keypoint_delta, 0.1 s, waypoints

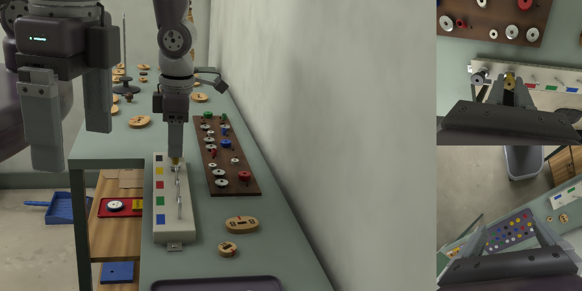R -137 178 422, 0 100 0, 20 0 98, 94. L -69 364 837, -1 100 1, 6 1 -100, 25. Base. Camera 442, 2 39 92, 100 -5 0

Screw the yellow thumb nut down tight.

R500500500 L500500500501500505501501495 B500500500
